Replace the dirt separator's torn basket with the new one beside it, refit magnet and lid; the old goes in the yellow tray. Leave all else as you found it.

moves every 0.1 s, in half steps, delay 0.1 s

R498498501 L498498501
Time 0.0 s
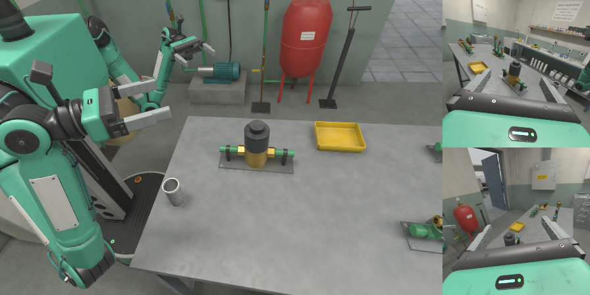C548 R467562337591507540541490409110e403645290 L472600447559508420420498440110e390674484

B500502496
B499508485
B498515470
B498522456
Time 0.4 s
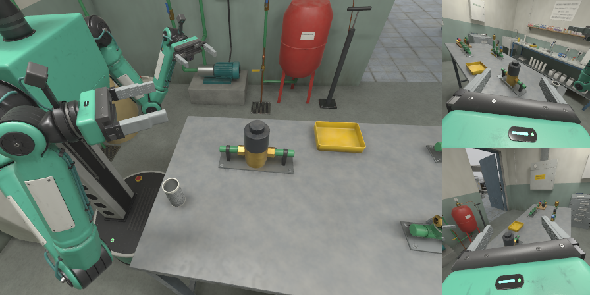C548 R465562335592507538538490408110e401645290 L474600445557508418418498443110e392674484

B498528445
B497533436
B497536430
B498537428
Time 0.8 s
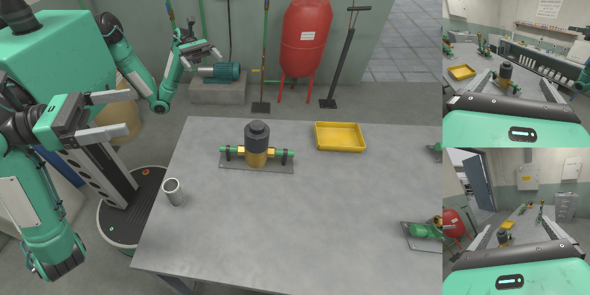C548 R451562328598507521522490403110e382645294 L478600435542508410409498458110e404674487

B498537427
B497535432
B497531439
L496498502 B498526449
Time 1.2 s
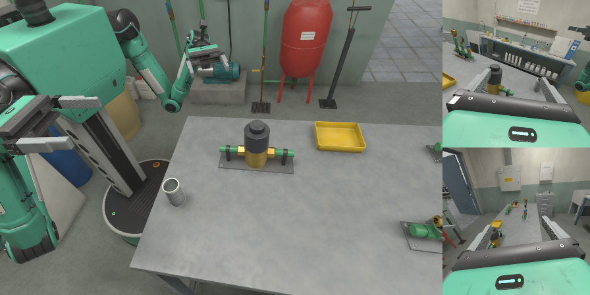C548 R433562323600507500501490401110e357645304 L482600422522508403402498478110e420674488

B499520461
B499513475
B499505490
hold
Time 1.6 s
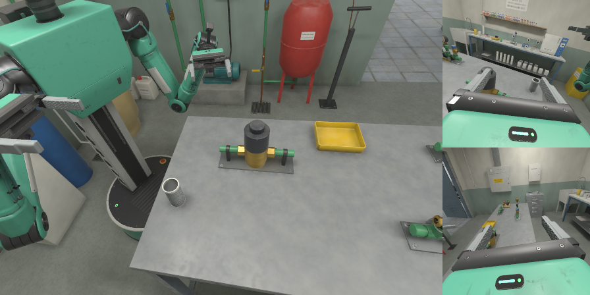C548 R425562322599507490491490401110e345645312 L483600415512508401401498488110e430674488

hold
hold
hold
hold
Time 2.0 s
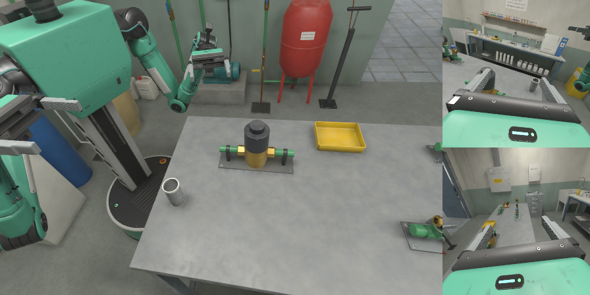C548 R424562322599507490491490401110e344645313 L483600415512508401401498488110e430674488

L502500499504498498462
L504502495508498494500
L512504489515496490500
L518506483522494486500
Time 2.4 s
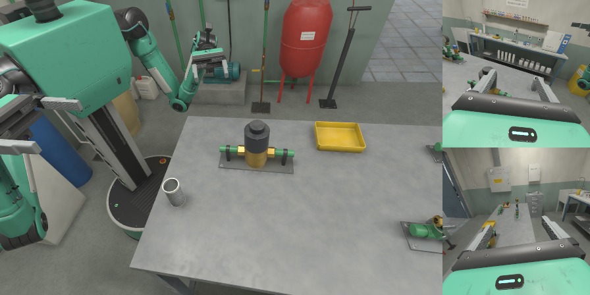C548 R424562322599507490491490401110e345645313 L484600414513511402401502487078e431673488

L523508479527492483500
L523510476532492483500
L525510475534492484500e572468498
L525510475534494484500e573462493
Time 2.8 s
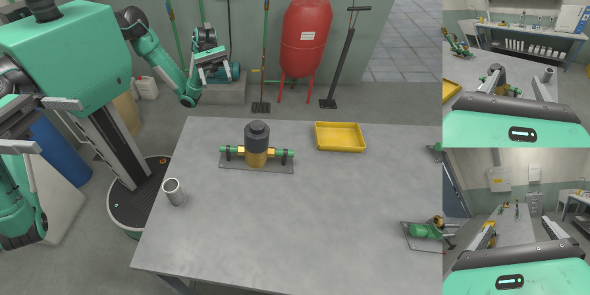C548 R424562322599507490491490401110e345645313 L489602409521530407403517483072e444669490

L526510477534496484500e573458493
L526510477535498486500e574454490
L525508475536500487500e571450485
L525508475537500489500e578438497
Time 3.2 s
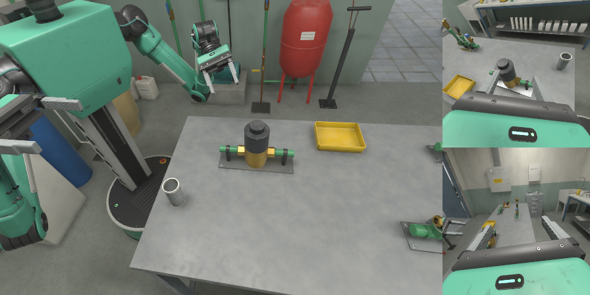C548 R424562322599507490491490401110e345645313 L495605403528551419406531487072e459660488

L523510476538502491500e588422516
L524510478537502494500e589410523
L526508477538504495500e584404514
L525508475537506496500e573402502
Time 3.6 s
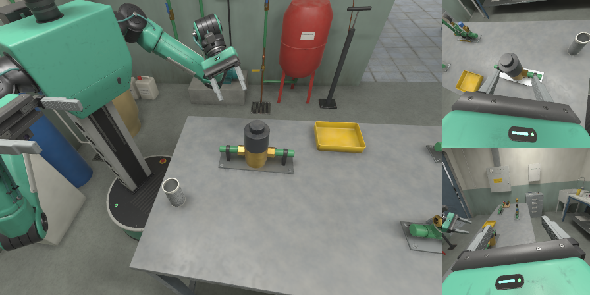C548 R424562322599507490491490401110e345645313 L501607398531570436408539498072e477644490

L523508474538508498500e565402490
L523508476538508503500e556404481
L525508475537510505500e548406474
L523508476535510506500e538410466
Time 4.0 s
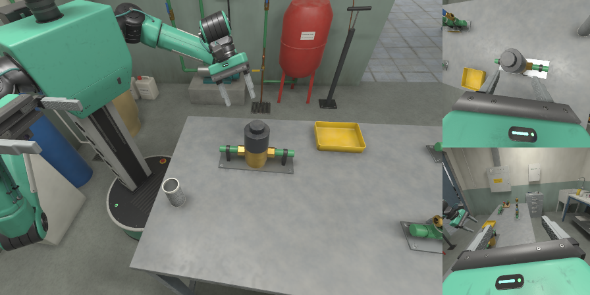C548 R424562322599507490491490401110e344645313 L507610392528586457408537514072e492623489

L523506474534510509500e531414461
L523504474533512512500e525416457
L523504474533514514500e518420454
L523506474532514517500e512424446
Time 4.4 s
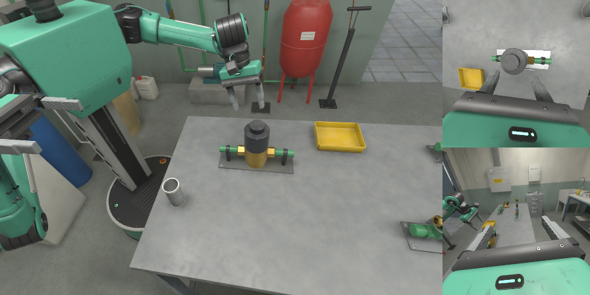C548 R424562322599507490491490401110e345645313 L513612386518596479408524530072e499604481

L521504475527512517500e506432447
L516502480520510516500e501444452
L511500487514508513500e498464462
L505500493508504507500e498474471
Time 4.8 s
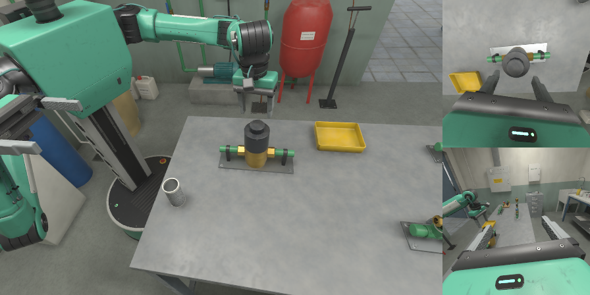C548 R424562322599507490491490401110e345645312 L517613381503600496409505541072e501589470

L503498496505502504500e499480485
L502498499504502503500e499484489
hold
L500498500
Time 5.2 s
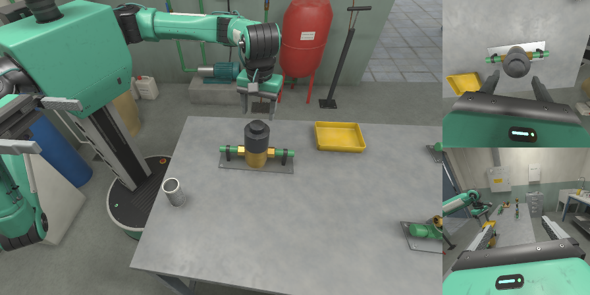C548 R424562322599507490491490401110e345645312 L518613380500600500410500543072e501584467

hold
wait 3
L497498504
hold
L497498504
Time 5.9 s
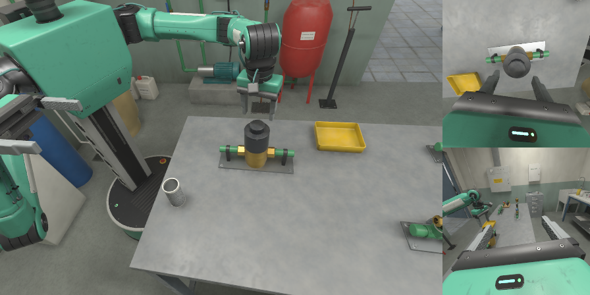C548 R424562322599507490491490401110e345645312 L518613380500600500410500543072e501584467

hold
hold
L498508501500504500500
L496522502500508500500e501498502
L496538502500512500500e502494508
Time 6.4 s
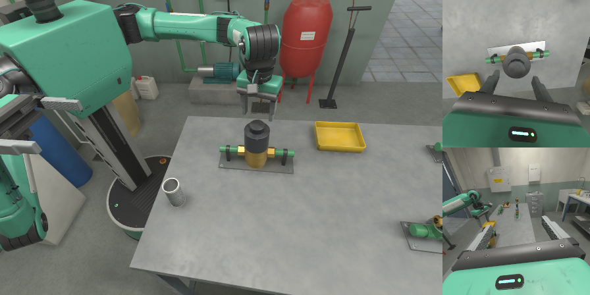C548 R424562322599507490491490401110e345645312 L518614380500600500411500545072e501584467

L498546501500516500500
L498542501498516501500
L496532502498512501500
L498518501
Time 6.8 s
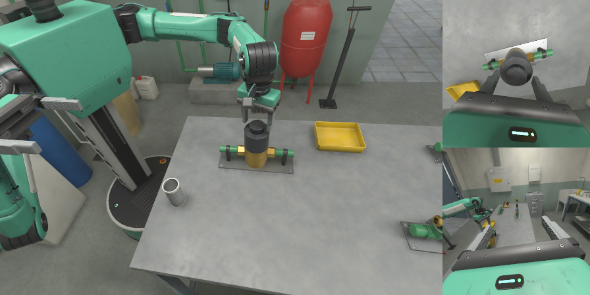C548 R424562322599507490491490401110e344645313 L518624380500600500416500554072e501585469

L498510501500504500500
hold
hold
hold
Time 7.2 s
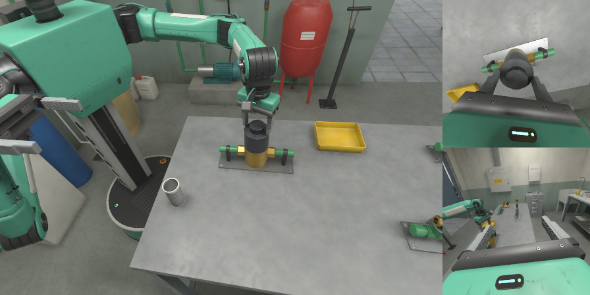C548 R424562322599507490491490401110e344645313 L518626379500600500417500556072e501587469

L497498504500500500464
hold
hold
hold
hold
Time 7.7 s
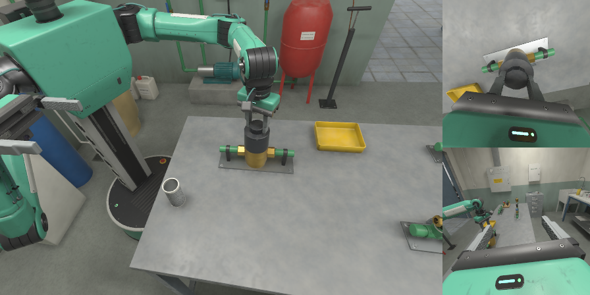C548 R424562322599507490491490401110e344645313 L518626380500600500417500556046e501587469

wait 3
L496498502500454500500
L496498502499410498500
L496496502499392498500
L496496502499390498500
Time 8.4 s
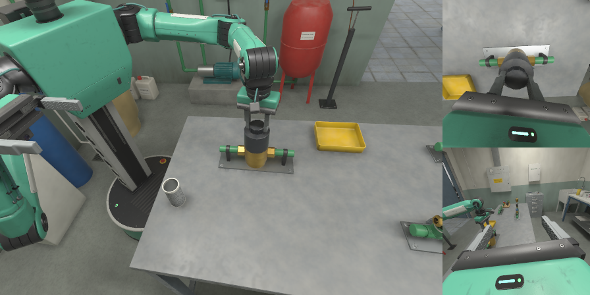C548 R424562322599507490491490401110e344645313 L518626380500600500404500528046e501587469

L496496502499390498500
L496496502499390498500
L496496502499390498500
L496496502499390498500
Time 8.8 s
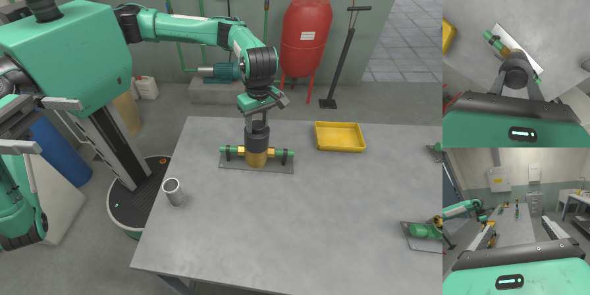C548 R424562322599507490491490401110e344645313 L518626380500600500414500450046e500589469

L496494502499390498500e501490497
L496494502500392500500
L496494502500392500500
L496494502500390500500
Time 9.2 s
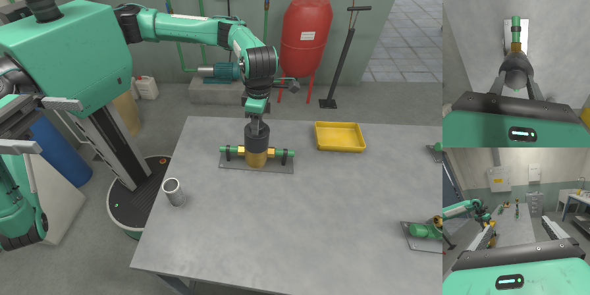C548 R424562322599507490491490401110e344645313 L518626380500600500476500403046e501588469

L496494502500392500500
L496494502500390500500
L496492502499390498500e501490497
L496492502499392498500e503478501
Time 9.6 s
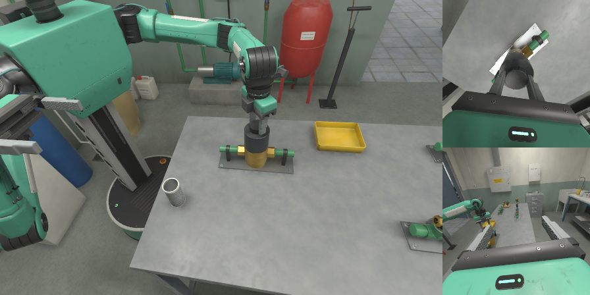C548 R424562322599507490491490401110e344645313 L518626380500600500555500416046e500590468

L496492502499394498500e501488497
L496492502499400498500e499500494
L496492502499436498500e499502494
hold
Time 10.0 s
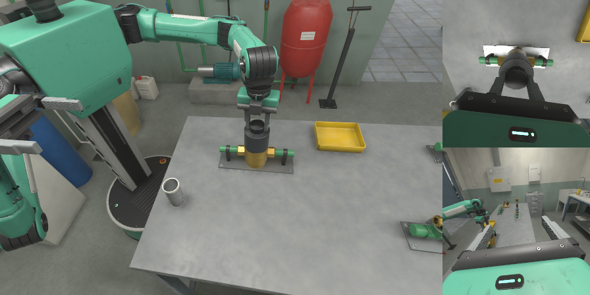C548 R424562322599507490491490401110e344645313 L518625380499600500598501480046e501588469

hold
hold
L498492501499500498513
hold
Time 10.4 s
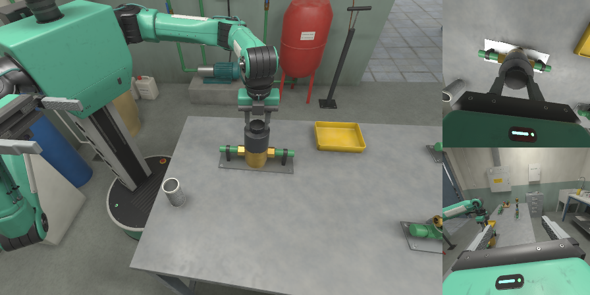C548 R424562322599507490491490401110e345645312 L518625380499600500599501490046e501588469

hold
hold
L498500501500526500500
L498500501500570500500
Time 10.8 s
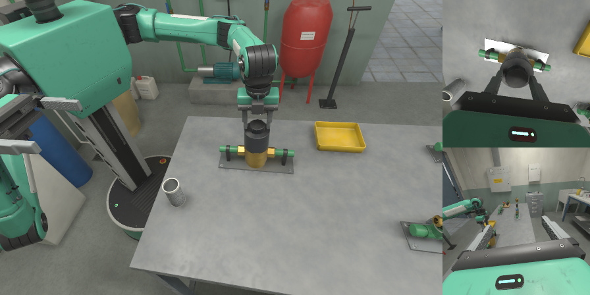C548 R424562322599507490491490401110e344645312 L518625380500600500599500488059e501588469

L499498503500600500500
L499498503502610499500
L499498503500612500500
L498500501500612500500
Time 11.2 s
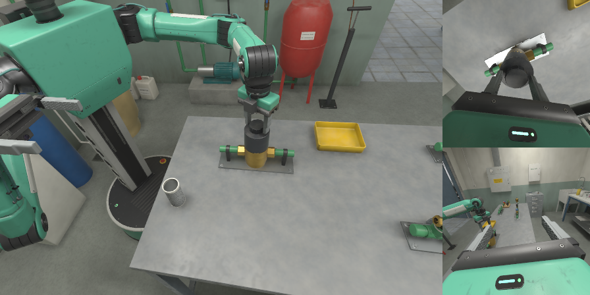C548 R424562322599507490491490401110e345645312 L518625379500600500566500425059e501587469

L499500503500610500500
L499498503500612500500
L499498503500612500500
L498498501500612500500
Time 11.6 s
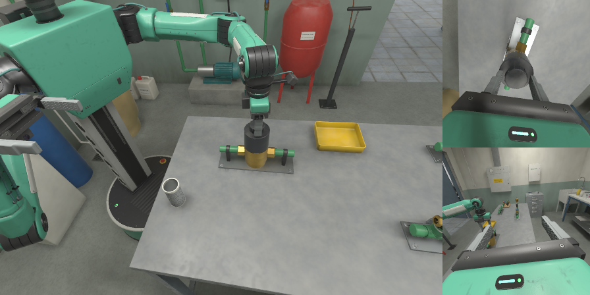C548 R424562322599507490491490401110e345645312 L518625380500600500489500401059e501585469

L498498501500612500500
L498498501500610500500
L497498504500610500500
L497500504500612500500
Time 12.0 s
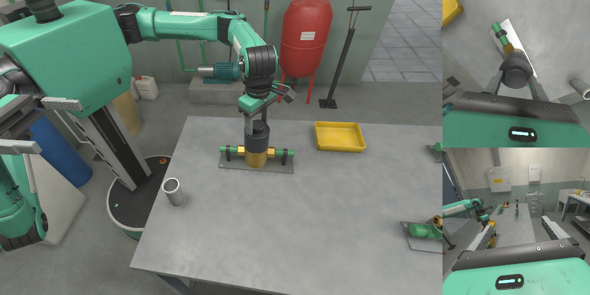C548 R424562322599507490491490401110e345645312 L518625379500600500419500442059e501584470

L499500503502612499500
L498498501502610499500
L498496501500610500500
L499498503501610502500
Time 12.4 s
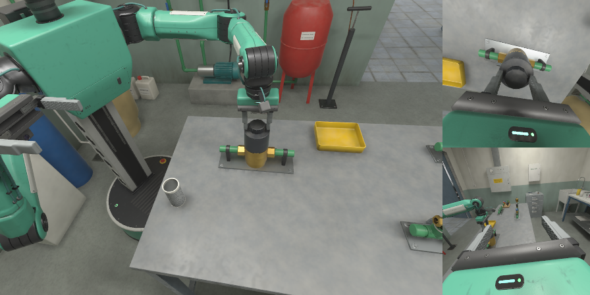C548 R424562322599507490491490401110e345645312 L518625379500600500402500521059e501583470

L499500503501612502500
L498500501500612500500
L498498501500612500500
L499498503500612500500
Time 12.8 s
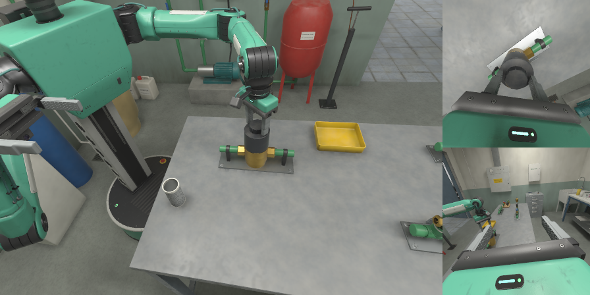C548 R424562322599507490491490401110e345645312 L518625379500600500449500586059e501582470

L497498504501610502500
L497498504501612502500
L498498501500612500500
L498500501500612500500
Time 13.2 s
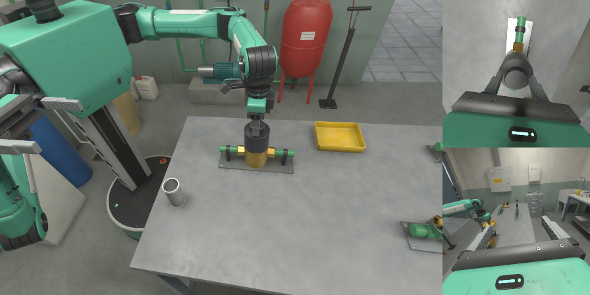C548 R424562322599507490491490401110e345645312 L518625380500600500530500596059e501581470

L499498503502612499500
L499498503502612499500
L498498501500586500500
L498498501500542500500
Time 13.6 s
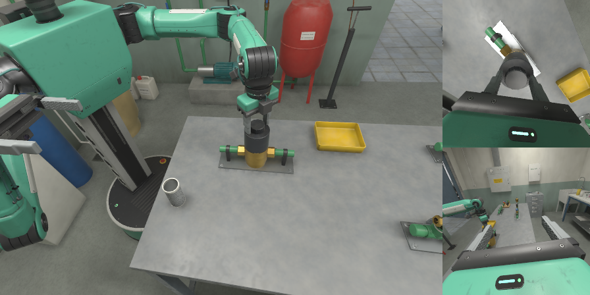C548 R424562322599507490491490401110e345645312 L518625380500600500590500544059e501580470

hold
hold
L498498501500500500477
hold
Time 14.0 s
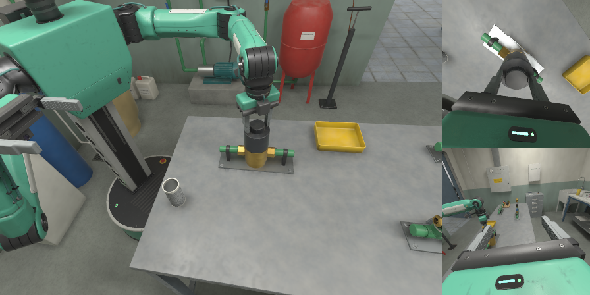C548 R424562322599507490491490401110e345645312 L518625380500600500594500534059e501580470

hold
hold
L496498502498474501500
L496498502498430501500
